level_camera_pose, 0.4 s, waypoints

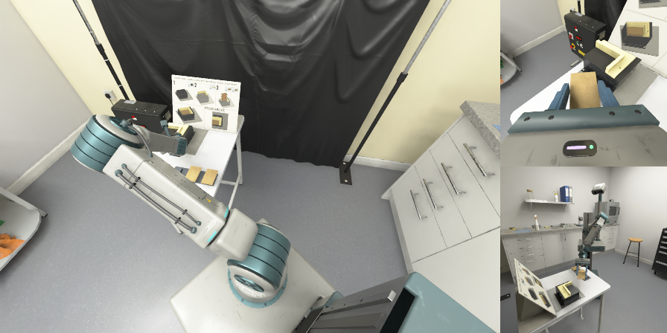R -386 652 681, -50 56 66, 79 -1 61, 54. Base. Camera 760, 0 77 64, 100 0 0
R403663420450556566579499561054 B500500500

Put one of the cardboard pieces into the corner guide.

R399663434425557534541500591052
